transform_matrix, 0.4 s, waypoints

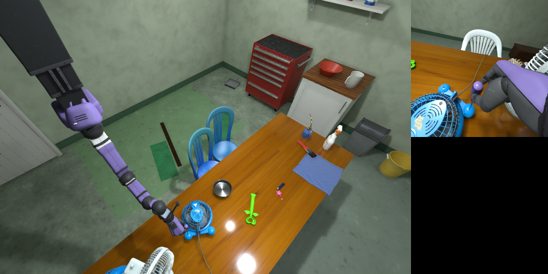R 630 105 998, 8 41 -91, 95 -30 -5, 1, tips 16 31 121, 16 63 122, 7 32 70, -8 28 64, -17 31 56. Base. Camera 967 -40 2238, -48 44 -76, 68 73 0
matrix: 0.287 0.954 0.083 0.630 0.864 -0.295 0.407 0.105 0.413 -0.046 -0.910 0.998; gripper: 0.001; thumb: 0.016 0.031 0.121; index: 0.016 0.063 0.122; middle: 0.007 0.032 0.070; ring: -0.008 0.028 0.064; little: -0.017 0.031 0.056
base: 0.000 0.000 0.000

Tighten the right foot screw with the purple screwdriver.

matrix: -0.040 0.997 -0.067 0.630 0.904 0.064 0.422 0.105 0.426 -0.044 -0.904 0.996; gripper: 0.000; thumb: 0.021 0.068 0.101; index: 0.024 0.023 0.103; ring: -0.008 0.029 0.063; little: -0.016 0.031 0.057
base: 0.000 0.001 0.000
